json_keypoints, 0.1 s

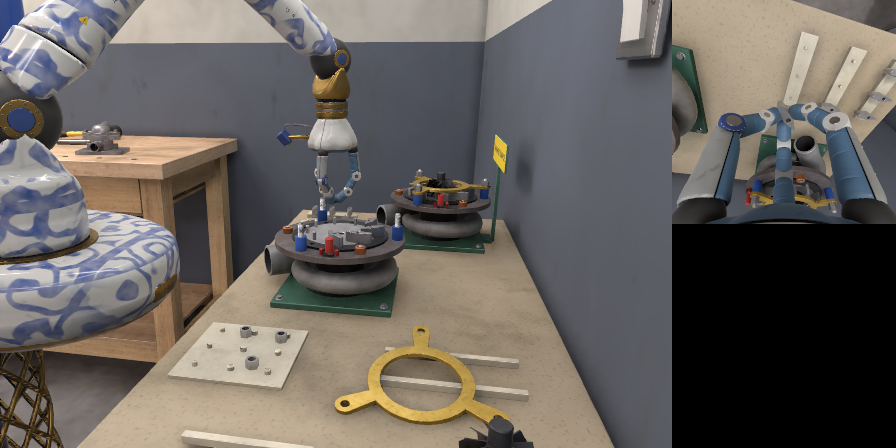R 403 372 90, 2 1 -100, 28 96 2, 8, tips 0 -11 145, 14 7 147, -9 5 145. Base. Camera 580 -574 317, -17 94 -28, 98 18 1
{"arm": {"points": [400.3, 371.0, 210.0, 399.1, 359.0, 89.8, 407.1, 385.8, 90.2], "thumb": [0.0, -10.6, 144.9], "index": [13.8, 6.9, 146.6], "middle": [-8.7, 4.9, 144.8]}, "base": [0.0, 0.0, 0.000]}

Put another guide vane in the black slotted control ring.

{"arm": {"points": [412.1, 334.3, 222.7, 409.4, 328.1, 102.4, 422.2, 343.5, 103.0], "thumb": [0.0, -6.6, 142.9], "index": [0.8, -1.1, 139.6], "middle": [-1.7, 5.9, 141.8]}, "base": [0.1, -0.1, 0.000]}
